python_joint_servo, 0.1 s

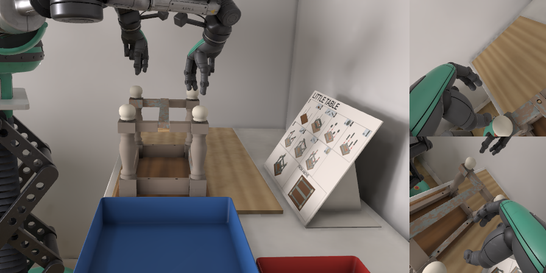R joints 113 69 -112 80 134 -83 -83, 465 -357 298, 0 0 -100, 1 100 0, 54, tips 15 12 124, 24 81 126, 6 81 125, -9 40 66, -21 39 60. L joints 108 -2 -96 90 86 -115 147, 400 -60 311, -1 0 -100, -49 -87 0, 52, tips 15 -13 125, 24 -80 126, 6 -80 126, -10 -40 66, -22 -39 60. Torso joints 322. Base. Camera 25 -1293 459, 43 86 -27, 90 -44 4
right.servo_j([1.978, 1.211, -1.955, 1.399, 2.336, -1.442, -1.449])
right.gripper.move(0.054)
right.move_thumb(0.015, 0.012, 0.124)
right.move_index(0.024, 0.081, 0.126)
right.move_middle(0.006, 0.081, 0.125)
right.move_ring(-0.009, 0.040, 0.066)
right.move_little(-0.021, 0.039, 0.060)
left.servo_j([1.883, -0.029, -1.683, 1.568, 1.505, -2.014, 2.573])
left.gripper.move(0.052)
left.move_thumb(0.015, -0.013, 0.125)
left.move_index(0.024, -0.080, 0.126)
left.move_middle(0.006, -0.080, 0.126)
left.move_ring(-0.010, -0.040, 0.066)
left.move_little(-0.022, -0.039, 0.060)
torso.move(0.322)
base.move(0.000, 0.000, 0.000)

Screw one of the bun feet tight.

right.servo_j([1.931, 1.113, -1.942, 1.215, 2.339, -1.709, -1.806])
right.move_thumb(0.015, 0.013, 0.124)
right.move_index(0.023, 0.082, 0.126)
right.move_middle(0.005, 0.082, 0.125)
left.servo_j([1.885, -0.162, -1.712, 1.463, 1.600, -2.015, 2.713])
left.move_thumb(0.015, -0.012, 0.125)
left.move_index(0.024, -0.081, 0.126)
left.move_ring(-0.010, -0.040, 0.067)
left.move_little(-0.021, -0.039, 0.060)
